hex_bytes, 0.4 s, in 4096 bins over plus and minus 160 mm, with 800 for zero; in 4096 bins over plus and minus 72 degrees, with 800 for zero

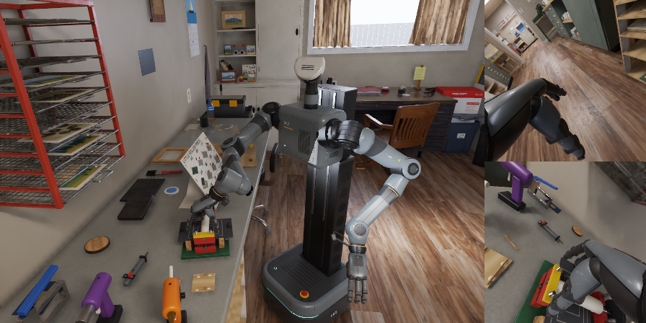R -178 691 953, -3 100 0, -100 -3 5, 64, tips 17 -8 123, 28 100 125, 6 45 70, -13 42 63. L 388 935 869, 0 100 1, 18 0 98, 96, tips 17 13 122, 29 -106 123, 6 -107 125, -18 -107 121. Base. Camera 1568, -2 41 91, 100 4 0

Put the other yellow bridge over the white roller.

54FA5E4908028117F15678008008008008008008007F880D80180080D800800800800800800000800800800800800800800800800800800800800800800
